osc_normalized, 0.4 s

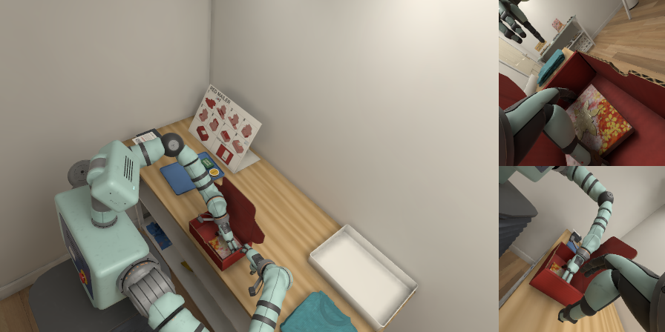R 408 -263 951, 7 33 -94, 19 92 34, 70, tips 13 -2 104, 18 80 106, 4 81 105. L 442 -99 812, 0 0 -100, -1 100 0, 81, tips 12 23 96, 18 -101 97, 3 -102 98. Base. Camera -47 -635 2012, 51 49 -70, 76 -64 11

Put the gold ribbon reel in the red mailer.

[0.000, 0.000, 0.000, 0.000, 0.000, 0.000, -0.74, 0.000, 0.000, 0.000, 0.000, 0.000, 0.000, 0.000, 0.000, 0.000, -0.006, 0.020, 0.214, 0.000, -0.018, 0.014, -1.00, 0.000, 0.000, 0.000, 0.000, 0.000, 0.000, 0.000, 0.000, 0.000, 0.000, 0.000, 0.000]
